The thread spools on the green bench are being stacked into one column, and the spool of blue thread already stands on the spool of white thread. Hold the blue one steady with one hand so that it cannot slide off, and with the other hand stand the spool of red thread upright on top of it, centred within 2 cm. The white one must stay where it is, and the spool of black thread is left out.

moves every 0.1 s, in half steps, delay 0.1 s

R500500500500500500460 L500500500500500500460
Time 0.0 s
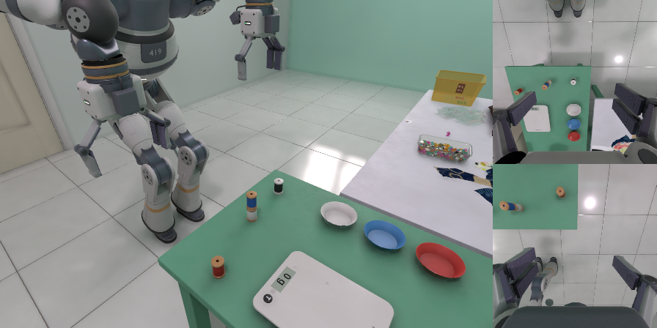C533 R445566357500600500435500424120e382486368 L507547429500600500565500576120e517471493

R504506498498498499460 L498510496498492506460
R512516496498498496460 L496526492492480514460
R523528492496496495500 L494544488487464525500
R530536489496494492500 L493558483483450534500
R535544488494492491460 L490572476480440542460
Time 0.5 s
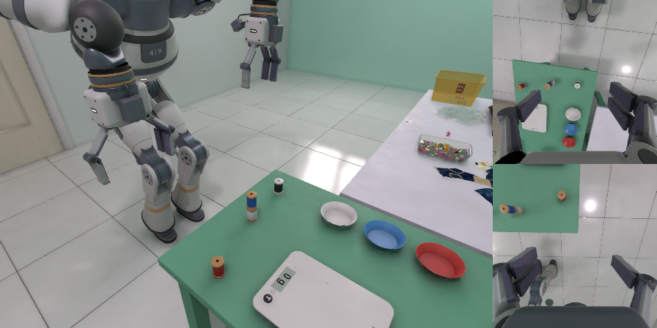C533 R448570356502600498437500423109e384487368 L506553427489599493550512586098e519474494

R539550486494490488462 L489580470478432548474e542578534
R542552486492490487500 L488584469476428551500e539588538
R542552486492490487500e516516499 L489584467474426550500e533590543
R542554486492490487500e530532496 L489584467474426550500
R543554484492490487500 L491582464474426550500
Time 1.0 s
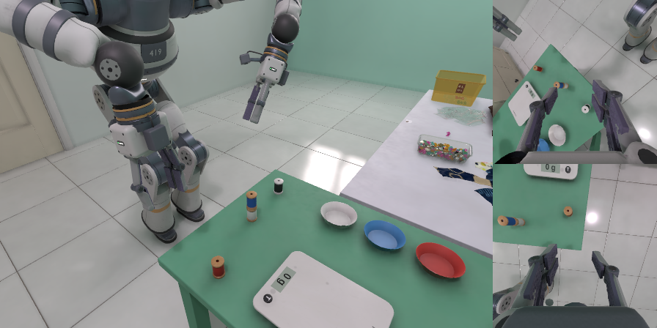C533 R458583353512599493443501418060e392492367 L502574419463584460482536591060e528493502

R542558486492490487500 L491584464475426553500
R542554486492490487500 L492580463473426552500
R539556486492490487500 L494582464474426550500
R540556485492490487500 L495584462474424550500
R538554485492490487500 L497580463475428549500
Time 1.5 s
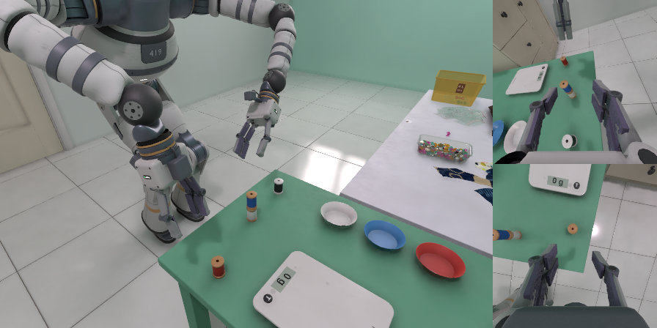C533 R468597349522597489451501413060e401501367 L500595409470554422419528551060e529522509

R534548487491490489500 L498570469479434544500
R529540491493492490500 L500560476482444536500
R523530492496494492500 L499544480486456527500
R515520493 L499532487490472517500
R508512496 L500514490494486508500
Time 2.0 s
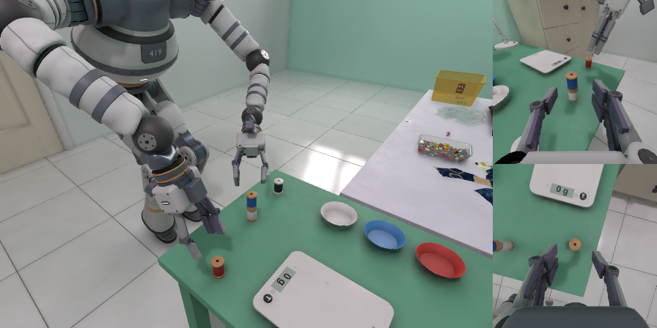C533 R476608346530594486457500410060e408510368 L499610402497536407400502504060e509558516

R504508498498500499500 L499506494
L501502496
R501504498 L500500497
R500502500
hold
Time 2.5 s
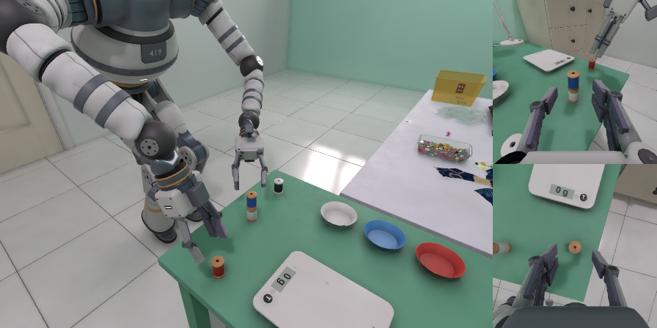C533 R477609346531594485457500410060e409511369 L499611401499534406400500501060e504563516

hold
R501502498500500500486 L501502496501500498486
R508522496 L501508474
R516544492e520546514 L501514450
R517554493e523556519 L500518444
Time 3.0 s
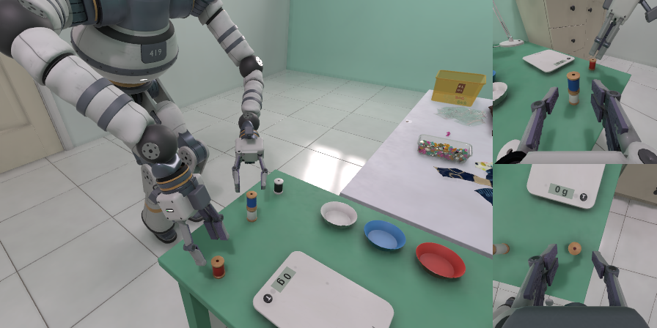C533 R478612346531594486457500410060e410513369 L500612397499534406400501501049e503563514

R516548492 L499516453500500500500
R512536494 L500514466
R508524496 L499512477
R504512498 L498508489
hold
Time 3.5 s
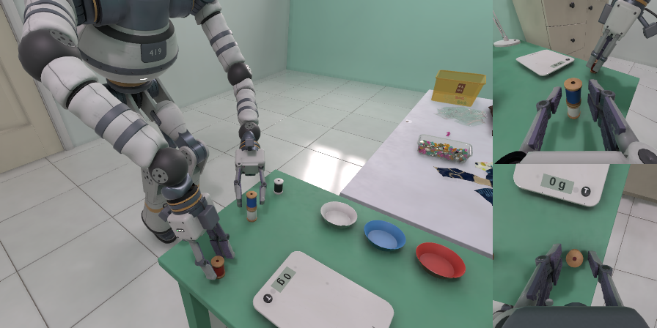C533 R481622344531594486457500410046e415524374 L499615388499534406400500501046e493567503

L503500500
R500500500498500499475 L500500500500500500472
L500500500
hold
hold
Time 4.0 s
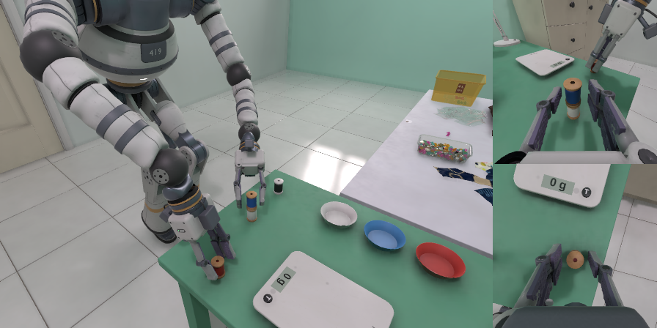C533 R481622344531594485457500410046e415524374 L499616388499534406400500501046e492567502

hold
hold
hold
hold
L500500500500500500495
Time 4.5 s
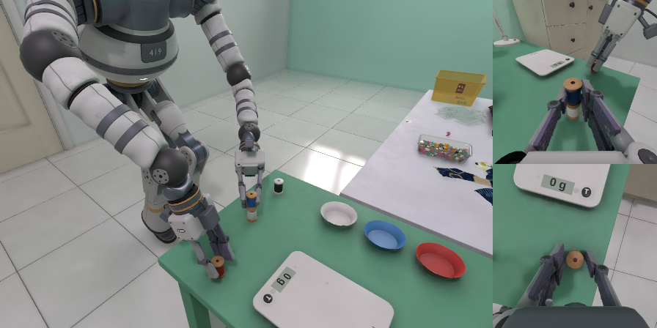C533 R481622344531594485457500410027e415524374 L499616388499534406400500501021e492567503

hold
hold
R500500500500500500493
R500500500500500500504
hold
